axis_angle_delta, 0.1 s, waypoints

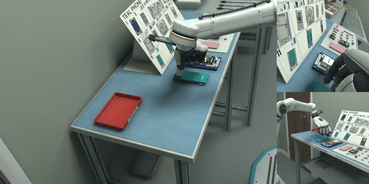R 625 86 31, 17 0 -99, 0 -100 0, 27, tips 23 33 156, 23 100 157, 9 62 105, -14 57 94, -30 55 85. Base. Camera 300 976 710, 41 -66 -63, -90 -41 -15

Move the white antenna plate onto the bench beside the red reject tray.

position: 0.0 -0.4 0.7; rotation: -0.01 0.07 1.00 2.4; gripper: 2.7; thumb: -0.1 -0.1 0.1; index: 0.0 0.0 0.1; middle: 0.0 0.0 0.0; ring: 0.0 0.0 0.0; little: 0.0 0.0 0.0
base: 0.0 0.0 0.0
